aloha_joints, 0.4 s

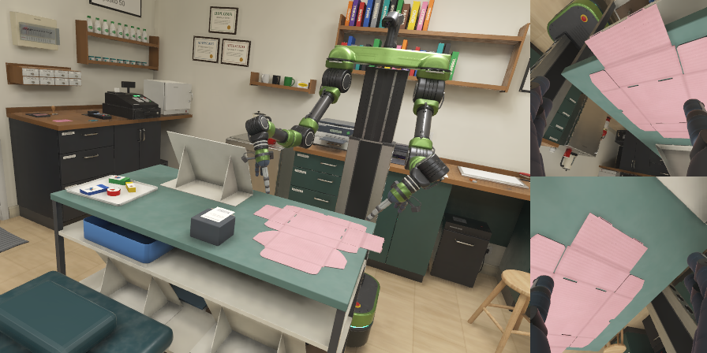R joints 16 35 72 30 -97 136, 640 -327 1009, -27 5 -96, -75 -63 18, 126, tips 0 -75 146, 12 74 147, -12 74 147. L joints 6 35 68 39 -93 156, 636 171 1009, -41 -31 -86, 79 -59 -16, 126, tips 0 75 145, 12 -74 147, -12 -74 147. Torso joints 714. Base. Camera 1877 191 1439, -88 -37 -29, -41 90 12
[0.106, 0.617, 1.188, 0.689, -1.615, 2.726, 1.00, 0.000, 0.075, 0.145, 0.012, -0.074, 0.147, -0.012, -0.074, 0.147, 0.279, 0.618, 1.259, 0.528, -1.689, 2.371, 1.00, 0.000, -0.075, 0.146, 0.012, 0.074, 0.147, -0.012, 0.074, 0.147, 0.714, 0.000, 0.000, 0.000]

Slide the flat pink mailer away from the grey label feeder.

[0.108, 0.603, 0.942, 0.685, -1.386, 2.634, 1.00, 0.000, 0.075, 0.145, 0.012, -0.074, 0.147, -0.012, -0.074, 0.147, 0.229, 0.690, 0.928, 0.446, -1.538, 2.278, 1.00, 0.000, -0.075, 0.146, 0.012, 0.074, 0.147, -0.012, 0.074, 0.147, 0.714, 0.000, 0.000, 0.000]
